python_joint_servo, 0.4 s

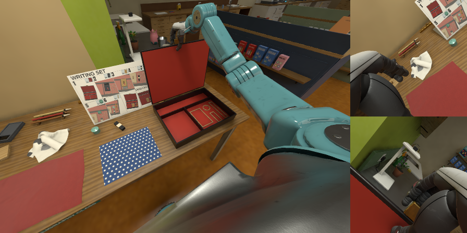R joints 77 38 -28 63 44 -62 3, 717 -407 1176, 39 1 -92, 92 -1 39, 36, tips 15 22 124, 21 73 126, 4 72 125. L joints 59 104 -25 138 92 -74 42, 348 362 1171, 0 0 -100, -100 0 0, 96, tips 15 12 123, 21 -106 124, 5 -107 126. Torso joints 339. Base. Head -32 49. Camera 124 -41 1392, 56 -35 -75, -52 -85 0
right.servo_j([1.338, 0.661, -0.488, 1.092, 0.776, -1.088, 0.059])
right.gripper.move(0.036)
right.move_thumb(0.015, 0.022, 0.124)
right.move_index(0.021, 0.073, 0.126)
right.move_middle(0.004, 0.072, 0.125)
left.servo_j([1.024, 1.813, -0.443, 2.404, 1.613, -1.293, 0.740])
left.gripper.move(0.096)
left.move_thumb(0.015, 0.012, 0.123)
left.move_index(0.021, -0.106, 0.124)
left.move_middle(0.005, -0.107, 0.126)
torso.move(0.339)
base.move(0.000, 0.000, 0.000)
head.move(-0.551, 0.850)

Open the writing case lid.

right.servo_j([1.431, 0.579, -0.512, 0.884, 0.763, -1.036, -0.021])
left.servo_j([1.024, 1.813, -0.443, 2.404, 1.614, -1.293, 0.741])
left.move_middle(0.004, -0.107, 0.126)
